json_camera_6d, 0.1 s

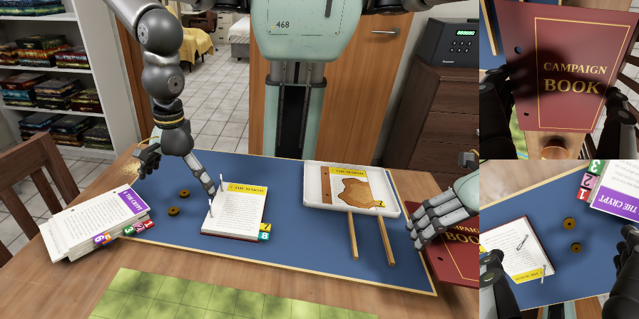R -140 50 645, 0 84 54, -89 -25 38, 126, tips 0 -89 137, 23 87 138, 0 87 139, -23 87 139. L 383 142 490, -3 84 55, 98 14 -16, 126, tips 0 79 143, 23 -72 146, 0 -71 146, -23 -71 146. Base. Camera 506, -1 -84 -54
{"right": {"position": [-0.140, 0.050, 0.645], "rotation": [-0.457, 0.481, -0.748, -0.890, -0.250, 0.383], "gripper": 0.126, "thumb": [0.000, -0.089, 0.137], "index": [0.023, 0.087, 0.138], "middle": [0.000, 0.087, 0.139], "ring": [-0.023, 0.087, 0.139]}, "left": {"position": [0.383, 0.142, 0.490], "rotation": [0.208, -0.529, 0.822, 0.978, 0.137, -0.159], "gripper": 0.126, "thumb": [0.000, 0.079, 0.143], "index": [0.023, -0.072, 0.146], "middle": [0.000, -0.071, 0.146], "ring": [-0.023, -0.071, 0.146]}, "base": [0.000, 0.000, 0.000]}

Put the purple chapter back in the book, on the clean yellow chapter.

{"right": {"position": [-0.201, 0.058, 0.641], "rotation": [-0.562, 0.447, -0.696, -0.827, -0.311, 0.468], "gripper": 0.126, "thumb": [0.000, -0.089, 0.137], "index": [0.023, 0.087, 0.139], "middle": [0.000, 0.086, 0.139], "ring": [-0.023, 0.086, 0.139]}, "left": {"position": [0.383, 0.141, 0.490], "rotation": [0.208, -0.529, 0.822, 0.978, 0.137, -0.159], "gripper": 0.117, "thumb": [0.000, 0.059, 0.150], "index": [0.023, -0.063, 0.149], "middle": [0.000, -0.060, 0.149], "ring": [-0.023, -0.062, 0.149]}, "base": [0.000, 0.000, 0.000]}
